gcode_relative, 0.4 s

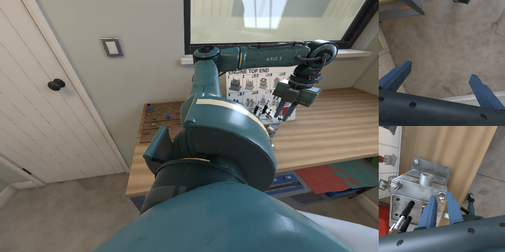R -208 -543 176, 0 0 -100, -78 63 0, 19. L 488 53 224, 0 0 -100, 0 100 0, 110. Base. Head -77 40. Camera 48 -83 455, 17 -75 -64, -98 -22 0

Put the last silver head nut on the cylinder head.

T1 G91 G1 X15.3 Y-1.9 Z52.1 A0.0 B0.1 C3.1 S19.1
